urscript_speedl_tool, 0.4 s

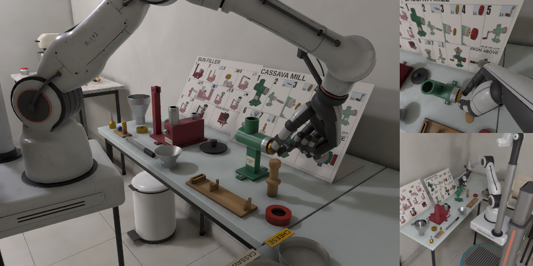R 215 321 758, -66 74 14, 67 49 55, 3, tips 22 48 177, 22 83 178, 9 62 105, -14 57 94, -30 56 85. Base. Camera 435, 0 35 94, 100 0 0

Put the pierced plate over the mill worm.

speedl(in_tool([0.006, 0.001, 0.006, 0.00, 0.00, 0.00]), a=5)
rq_move(252)
set_thumb([0.000, 0.001, 0.002])
set_index([0.001, 0.006, 0.003])
set_middle([-0.002, 0.000, 0.000])
set_ring([0.000, 0.000, 0.003])
set_little([0.002, 0.000, 0.000])
set_base([0.000, 0.000, 0.000])
